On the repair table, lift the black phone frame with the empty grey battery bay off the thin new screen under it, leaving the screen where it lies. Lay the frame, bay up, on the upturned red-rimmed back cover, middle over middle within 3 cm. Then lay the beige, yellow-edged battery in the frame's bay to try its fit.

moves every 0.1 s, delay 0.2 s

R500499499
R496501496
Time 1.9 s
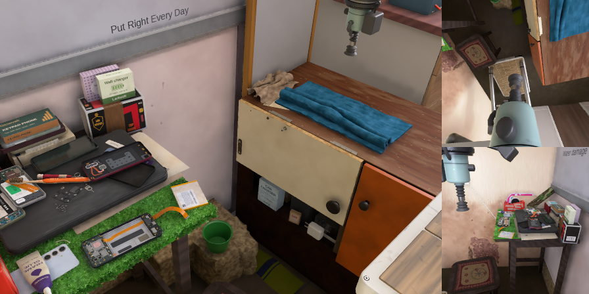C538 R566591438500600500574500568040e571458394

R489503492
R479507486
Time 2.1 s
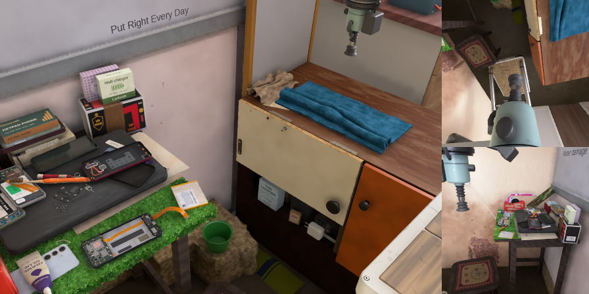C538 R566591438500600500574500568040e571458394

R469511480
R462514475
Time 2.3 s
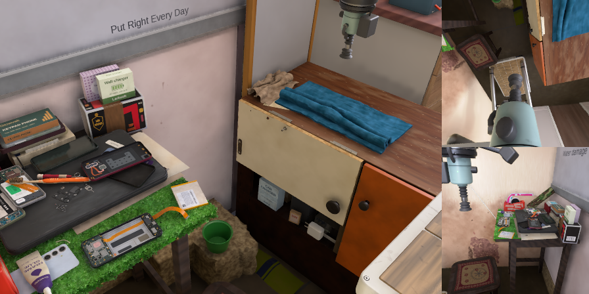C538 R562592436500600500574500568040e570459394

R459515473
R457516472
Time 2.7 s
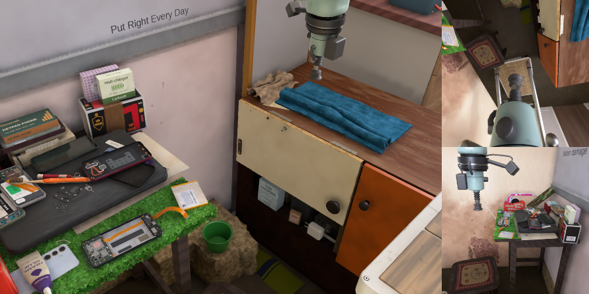C538 R545599425500600500574500568040e556463389

R456515472
R457515472
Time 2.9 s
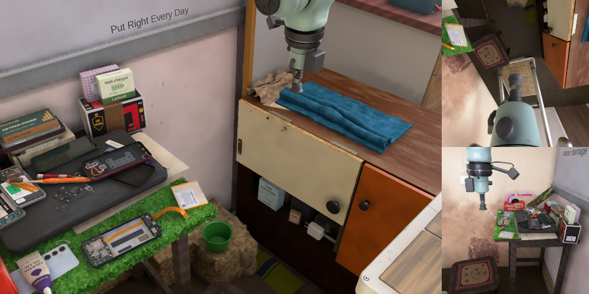C538 R538602420500600500574500568040e548466385

R457515473
R457516473
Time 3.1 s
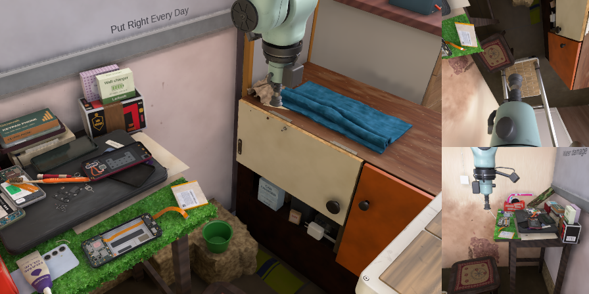C538 R528605414500600500574500568040e541469381

R457516472
R458516472
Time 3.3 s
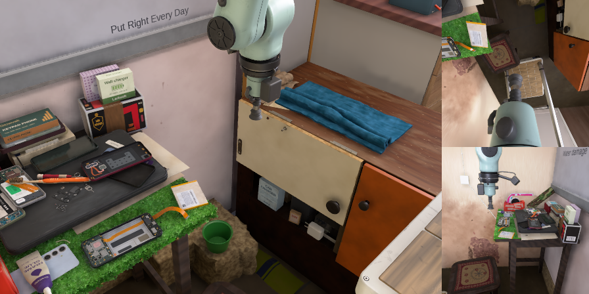C538 R516610406500600500574500568040e534473375

R458517473
R458518473
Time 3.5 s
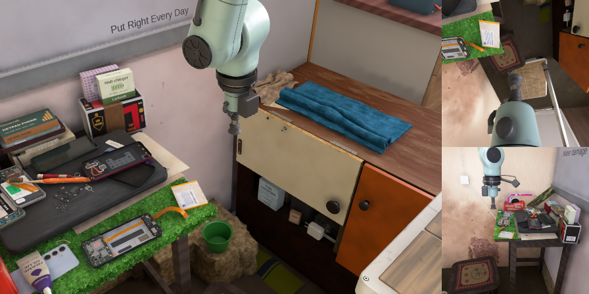C538 R508613402500600500574500568040e527477370

R457518473
R458519473
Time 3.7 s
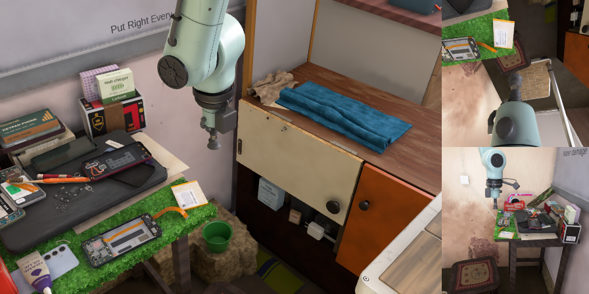C538 R496618394501600500574500568040e522482364

R459520474
R459521474
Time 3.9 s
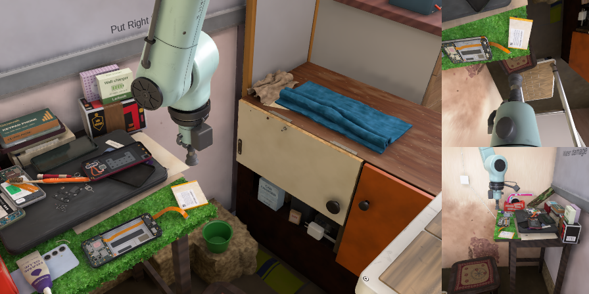C538 R487622388501600500574500568040e517488359

R460523475
R462526476
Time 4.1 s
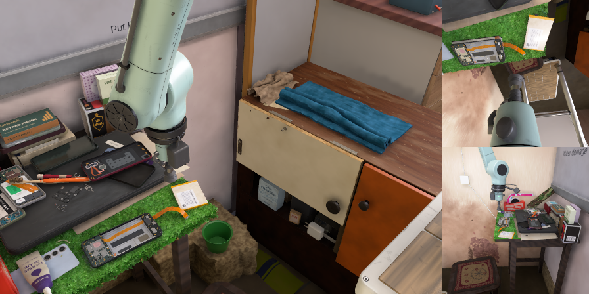C538 R480626384501600500574500568040e512494354

R465529478
R473528483
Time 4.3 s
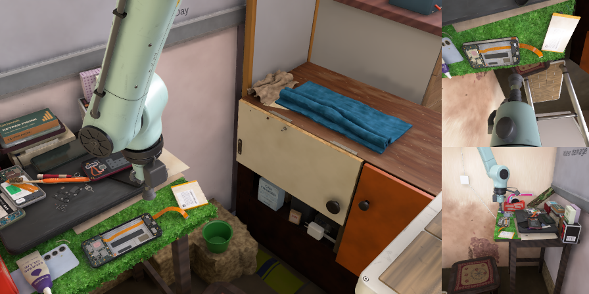C538 R468633376501600500574500568040e509501349

R483526488
R491519494
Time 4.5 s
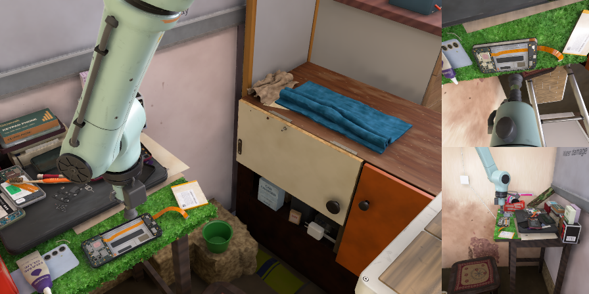C538 R461640372501600500574500568040e505510345

R497511497
R500505499
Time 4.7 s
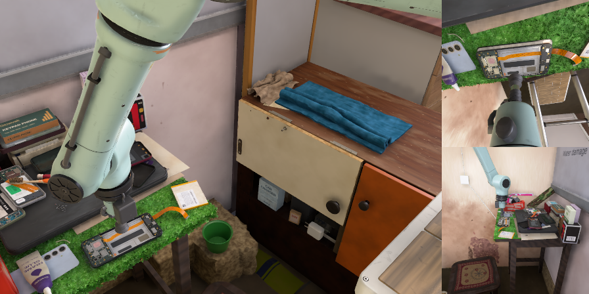C538 R458646370501600500574500568040e504517343

hold
hold
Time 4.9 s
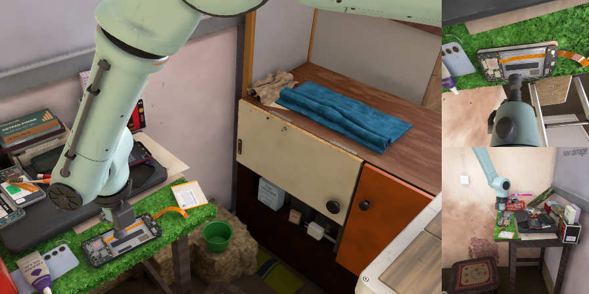C538 R457648369500600500574500568040e503521343

hold
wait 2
R502498500
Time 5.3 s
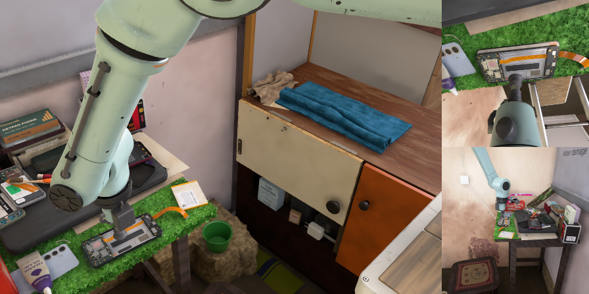C538 R457648369500600500574500568040e503521343

hold
R501498500
hold
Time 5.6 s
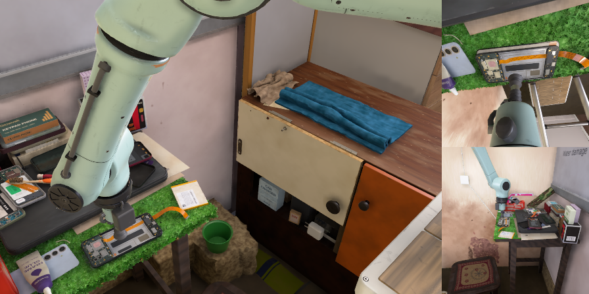C538 R457648369500600500574500568040e503521343

hold
R502504500500500500460
R503510501
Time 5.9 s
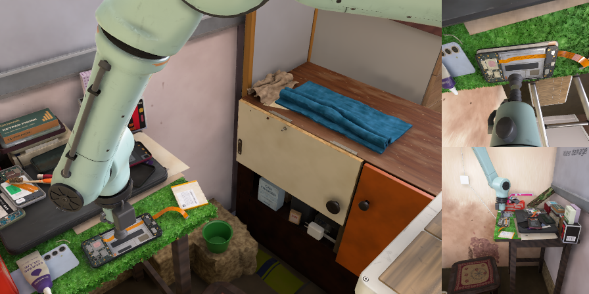C538 R457648369500600500574500568040e503521343

R503513501
R502513500
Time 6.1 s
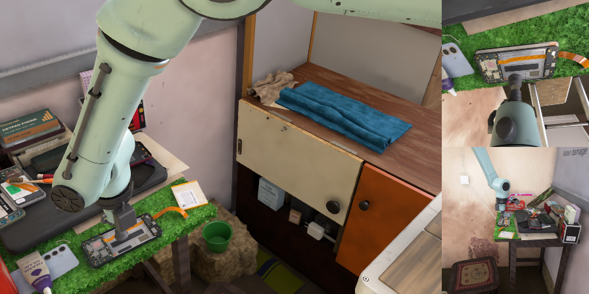C538 R457649369500600500574500568040e503521343

R501510500
R501506500
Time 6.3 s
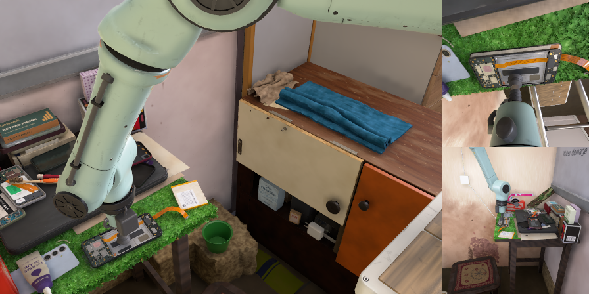C538 R458653370500600500574500568000e503524344

R501502499
R501502499
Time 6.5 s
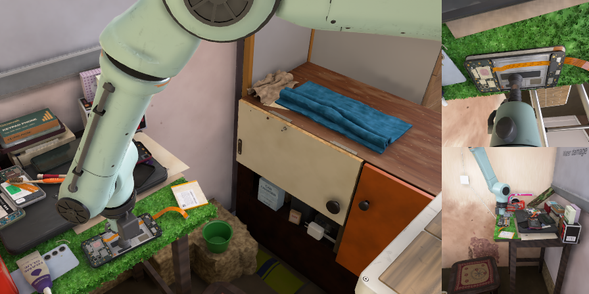C538 R458655370500600500574500568000e502527344

hold
hold
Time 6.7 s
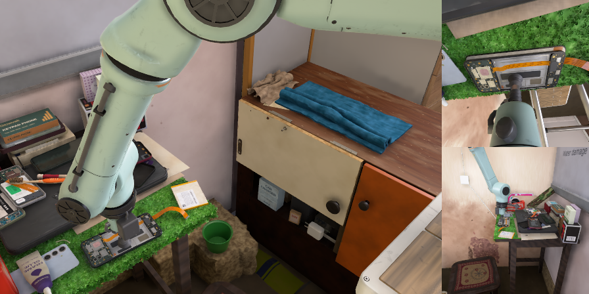C538 R458655370500600500574500568000e502527344

R501496499
R501487500
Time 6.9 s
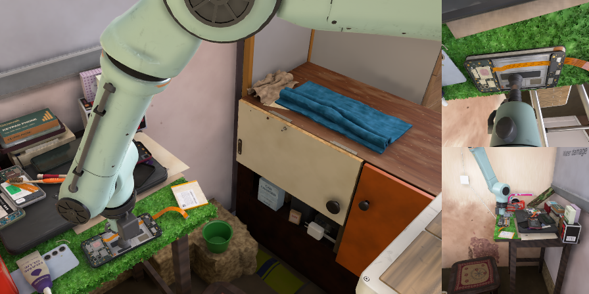C538 R458655370500600500574500568000e502527344

R500474502500499500500
R499466506500497500500
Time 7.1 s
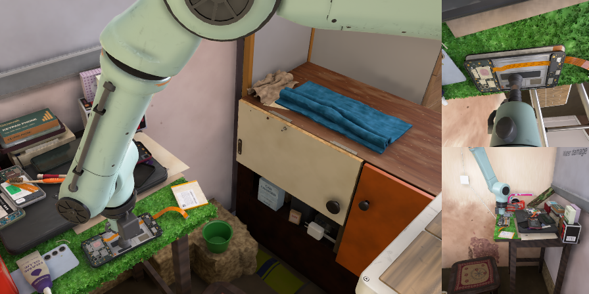C538 R458654370500600500574500568000e502526344

R497464517500493500500
R495467530500490500500
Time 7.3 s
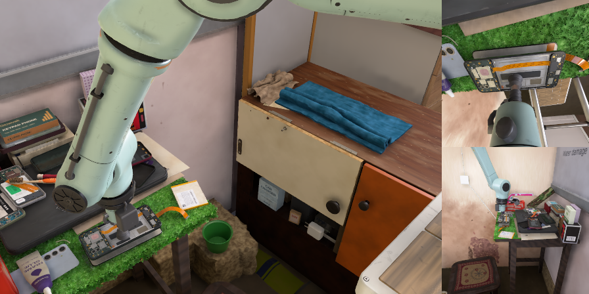C538 R458649370500600500573500568000e503522344

R493476541500488500500
R491485548500487500500
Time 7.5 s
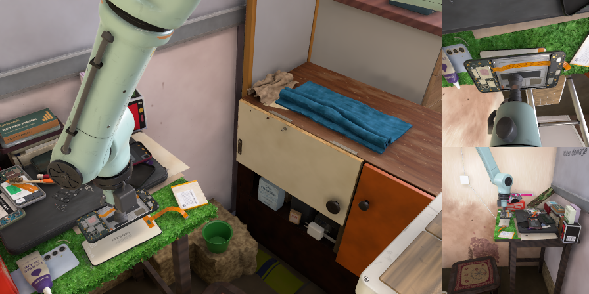C538 R457640375500600500568500573000e504516346

R491492551500487500500
R491496552500488501500
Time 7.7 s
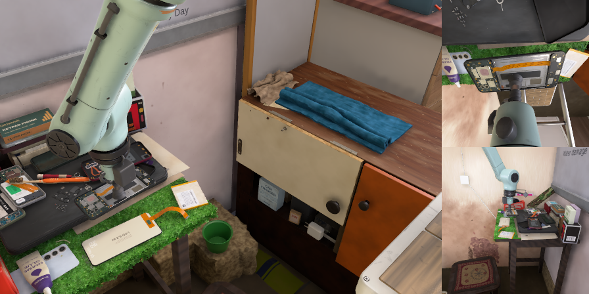C538 R455636385500600500561500579000e506513353

R491500551500488501500
R491502547501489501500
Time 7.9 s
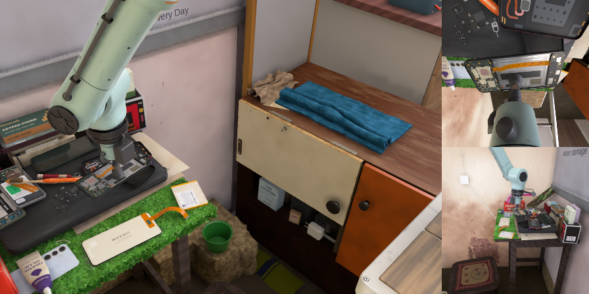C538 R452634397501600500552500585000e507515362

R494506537501492500500
R496509526500494500500
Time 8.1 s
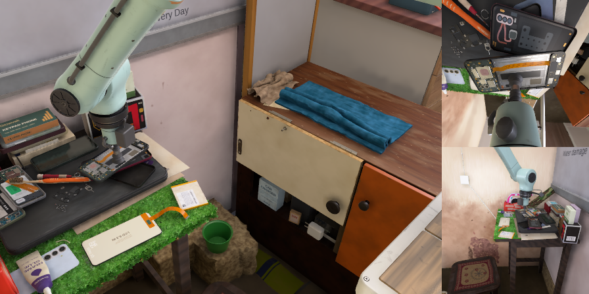C538 R450635408500600500544500590000e509520370

R498508513
R499506504
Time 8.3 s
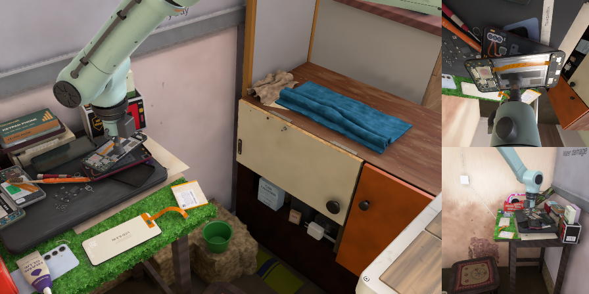C538 R449637415500600500539500592000e510527375

R500503500
hold
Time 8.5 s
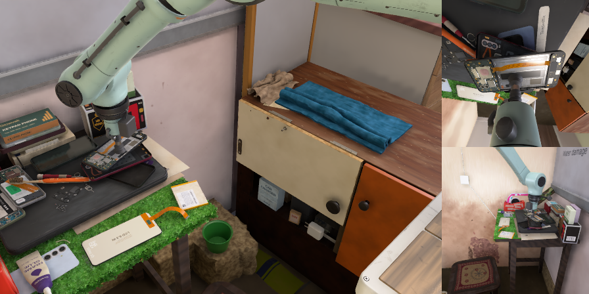C538 R448638418500600500538500593000e511531377

hold
hold
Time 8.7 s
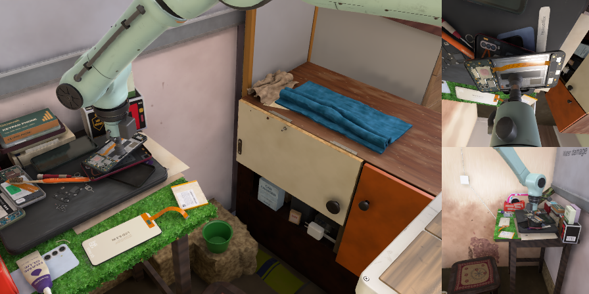C538 R448639418500600500538500593000e511532377

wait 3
R499498498
hold
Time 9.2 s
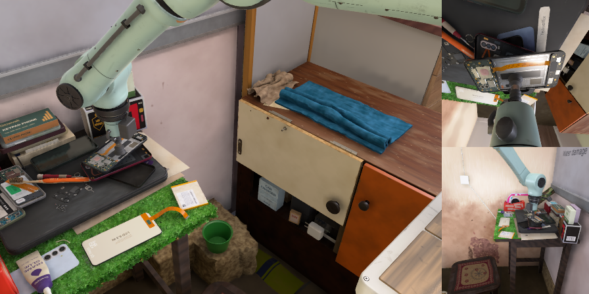C538 R448639418500600500538500593000e511532377

R500499499
hold
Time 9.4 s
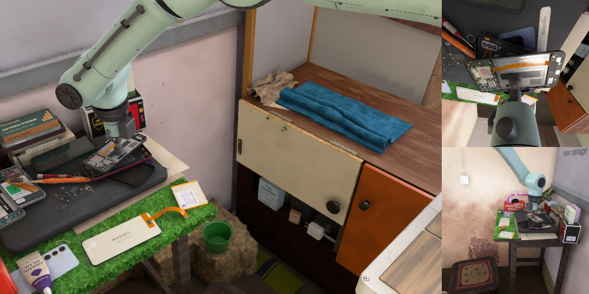C538 R448639417500600500538500593000e511532377

hold
R501507500
R501514501
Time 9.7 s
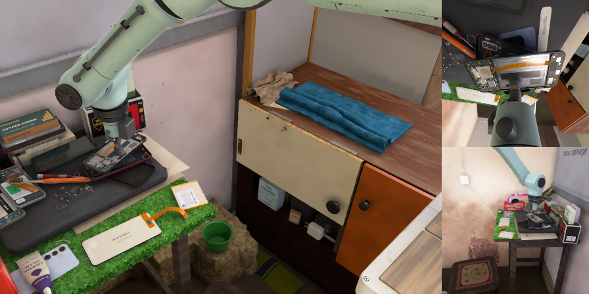C538 R448639417500600500538500593000e511532377

R501514500
R501509500
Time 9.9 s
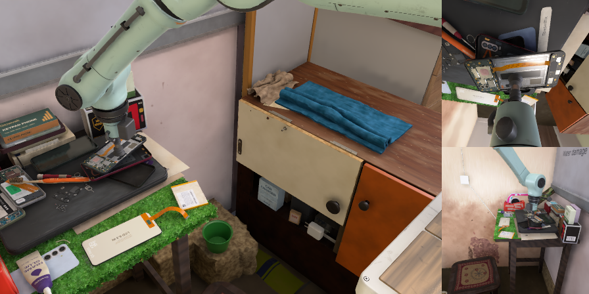C538 R448641418500600500538500593000e511534377

hold
R501500500
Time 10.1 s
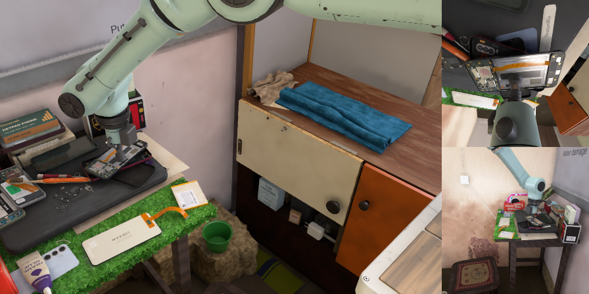C538 R448644418500600500538500593000e511537377

hold
hold
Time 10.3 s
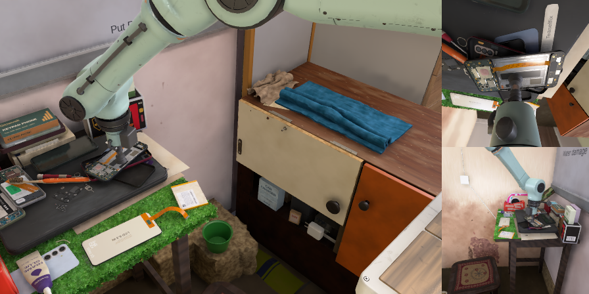C538 R448645418500600500538500593000e511538377

R501500499500500500530
hold
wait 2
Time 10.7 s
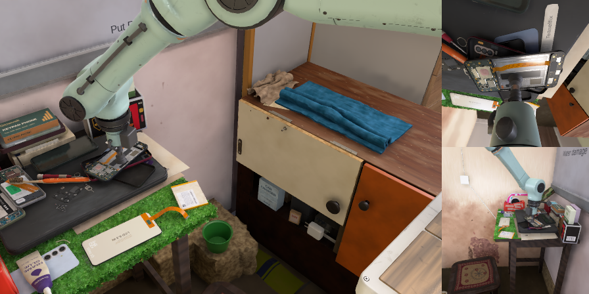C538 R448645418500600500538500593000e511538377

hold
hold
